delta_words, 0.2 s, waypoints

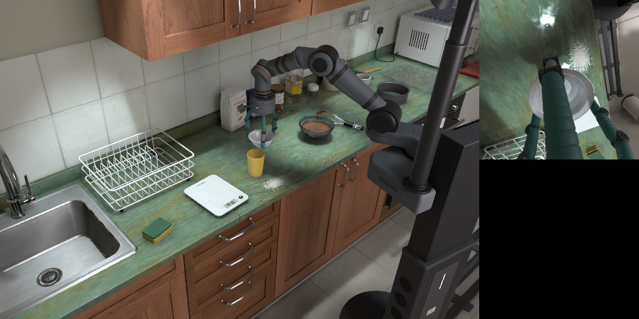R 89 966 1565, 0 100 1, 89 0 -45, 104. Base. Camera 2041, 0 56 83, 100 0 0

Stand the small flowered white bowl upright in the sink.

R right 1 away 1 close 14 B489551490
